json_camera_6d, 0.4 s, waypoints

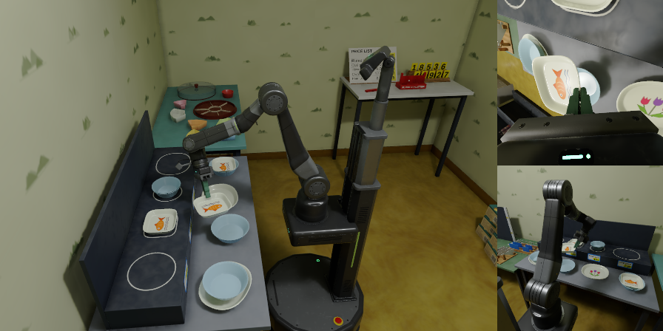R -173 123 1437, 21 97 11, -37 -2 93, 2. Base. Camera 1055, -1 -84 -54
{"arm": {"position": [-0.173, 0.123, 1.437], "rotation": [-0.903, 0.239, -0.356, -0.372, -0.021, 0.928], "gripper": 0.002}, "base": [0.000, 0.000, 0.000]}

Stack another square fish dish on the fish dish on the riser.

{"arm": {"position": [-0.195, 0.120, 1.431], "rotation": [-1.000, 0.009, 0.010, 0.010, -0.078, 0.997], "gripper": 0.000}, "base": [0.000, 0.000, 0.000]}
